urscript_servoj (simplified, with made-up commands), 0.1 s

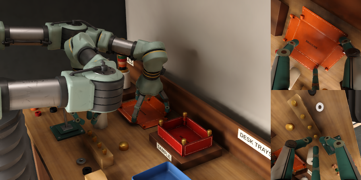R joints 81 -1 -89 96 -136 113 109, 399 99 99, 0 0 -100, -65 76 0, 24, tips 0 -21 147, 17 10 147, -17 10 147. L joints 80 14 -93 49 -141 111 -19, 629 209 41, -5 28 -96, 94 -30 -14, 129, tips 0 78 148, 54 -31 152, -66 -41 148. Torso joints 361. Base. Camera 275 -928 686, 24 87 -43, 96 -29 -4
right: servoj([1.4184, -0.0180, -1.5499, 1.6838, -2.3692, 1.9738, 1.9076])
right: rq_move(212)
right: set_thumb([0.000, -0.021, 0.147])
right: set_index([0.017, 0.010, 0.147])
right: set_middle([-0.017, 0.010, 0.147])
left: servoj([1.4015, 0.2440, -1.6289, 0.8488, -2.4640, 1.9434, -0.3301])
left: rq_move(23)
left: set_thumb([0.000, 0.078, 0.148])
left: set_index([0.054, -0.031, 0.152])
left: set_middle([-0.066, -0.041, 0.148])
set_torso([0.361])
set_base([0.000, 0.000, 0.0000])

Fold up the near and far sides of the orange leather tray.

right: servoj([1.4185, -0.0184, -1.5499, 1.6813, -2.3685, 1.9736, 1.9059])
right: set_thumb([0.000, -0.020, 0.147])
left: servoj([1.4008, 0.2391, -1.6360, 0.8385, -2.4643, 1.9475, -0.3363])
left: rq_move(35)
left: set_thumb([0.001, 0.071, 0.149])
left: set_index([0.059, -0.034, 0.150])
left: set_middle([-0.063, -0.033, 0.149])
set_base([0.000, 0.000, -0.0002])
